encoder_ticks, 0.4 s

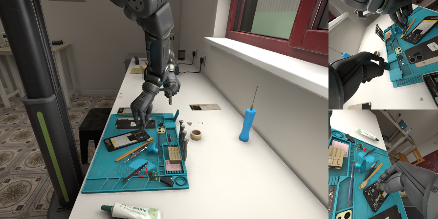R joints 58 39 -124 88 -104 73 22, 278 -288 826, -1 2 -100, -78 -63 0, 1, tips 14 32 105, 20 44 105, 4 47 105, -8 35 51, -18 34 46. L joints 58 -2 -120 53 113 -18 -44, 421 -119 842, -6 0 -100, -13 99 1, 0, tips 28 -65 79, 24 -89 104, 5 -33 54, -8 -32 49, -18 -31 46. Torso joints 924. Base. Camera 189 -866 1180, 25 86 -45, 96 -26 2
2710,2493,641,3054,865,2873,2304,1,14,32,105,20,44,105,4,47,105,-8,35,51,-18,34,46,2712,2022,682,2652,3336,1840,1543,0,28,-65,79,24,-89,104,5,-33,54,-8,-32,49,-18,-31,46,924,0,0,2048

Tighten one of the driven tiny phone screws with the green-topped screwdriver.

2695,2501,666,3025,910,2860,2321,0,13,36,103,19,43,105,5,44,103,-9,35,51,-17,34,45,2712,2021,683,2651,3336,1839,1542,0,28,-65,79,24,-92,102,5,-33,54,-8,-32,49,-18,-31,46,924,0,0,2048
